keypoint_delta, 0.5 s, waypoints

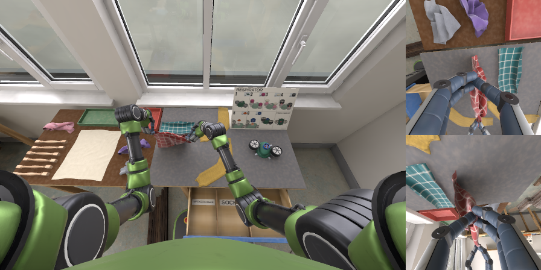R -82 728 452, -64 77 2, -3 0 -100, 0, tips 0 -4 146, 12 6 147, -12 6 147. L -288 672 458, 0 100 0, 20 0 98, 0, tips 0 7 145, 12 -2 146, -12 -5 146. Base. Head 0 57. Camera 1651, 0 84 54, 100 0 0

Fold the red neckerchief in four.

R499536458501501499501501499t500523486i500482491m500482491 L499537459498500496498499496t500479489i500514492m500517491 B500500500 E500498
